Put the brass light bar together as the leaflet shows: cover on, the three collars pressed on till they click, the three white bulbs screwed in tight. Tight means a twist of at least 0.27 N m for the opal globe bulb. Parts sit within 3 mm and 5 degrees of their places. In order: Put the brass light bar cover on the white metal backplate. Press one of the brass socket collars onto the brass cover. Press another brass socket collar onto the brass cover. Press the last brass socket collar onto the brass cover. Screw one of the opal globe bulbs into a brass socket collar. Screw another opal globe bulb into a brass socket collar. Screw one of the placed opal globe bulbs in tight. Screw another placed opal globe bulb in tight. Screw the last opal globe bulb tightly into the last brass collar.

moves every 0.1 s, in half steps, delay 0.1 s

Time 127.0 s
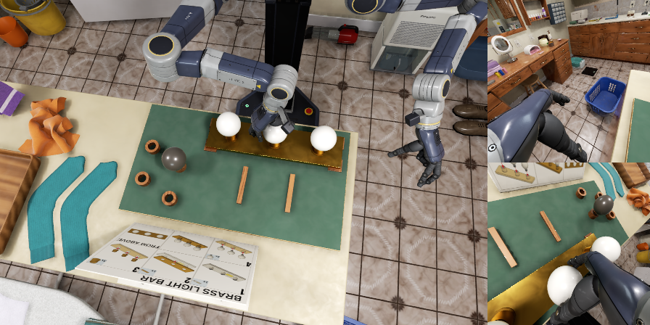C570 R513728358542590509412543481096t515490623i524602626m506604626r490541561l478540555e442662379 L607722324468591473435499576096t515511624i524398626m506396625r490460566l479461560e649669425

R490478501r500500502
R484454499499496502500r500500502l500500502
R484428499490480508500r500500502e496448510
R483408504480464516500r500500502l500500502
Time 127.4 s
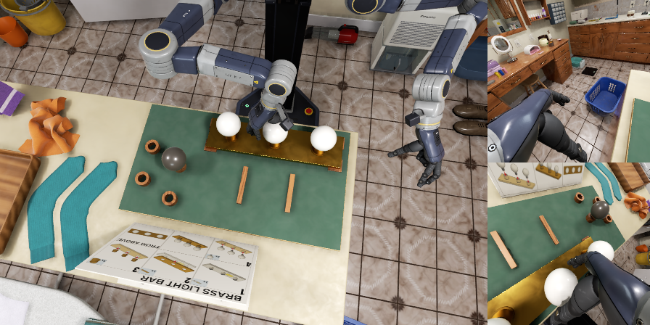C570 R511721358540591509412541477096t515489623i524602626m506605626r490541564l478540557e441660380 L607722324468591473435499576096t515511624i524398626m506396625r490460566l479461560e649669425

R465408518470446521500r500499501
R445418531461434520500r500499501
R429440537460434515500l501499501e410470566
R423460539465444511500e397520567
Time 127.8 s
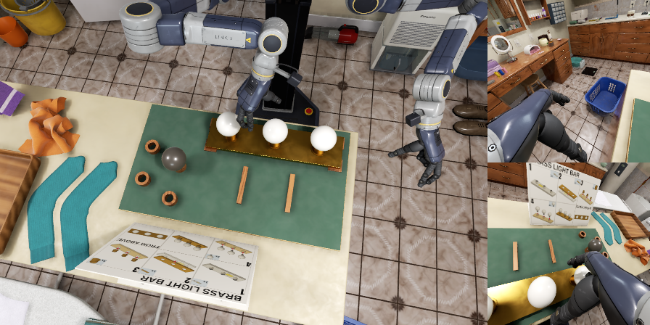C570 R501702361524597499427517434096t515489623i524602626m506605626r490540566l478540559e434645387 L607723324467591473435499576096t515511624i524398626m506396625r490460566l479461560e649669425

R436472530478468505500e414548552
R454480520493490500500e447534538
R477490509
R495496504500500500500
